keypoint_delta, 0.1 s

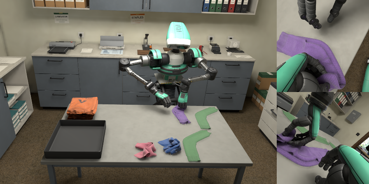R 269 957 1719, 31 93 -21, 78 -38 -50, 21, tips 15 29 124, 21 65 125, 4 65 125, -13 65 122, -28 68 110. L 403 982 1787, 20 88 44, 38 -48 79, 14, tips 15 -32 124, 21 -62 125, 4 -62 125, -12 -61 122, -27 -62 110. Base. Camera 1012, 1 44 90, 100 -3 0

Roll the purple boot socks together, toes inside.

R500500500497501502504498498t500501500i500500500m500501501r500500500l500500500 L505495507494509492484512470t500506500i500495500m500496500r500495500l500495500
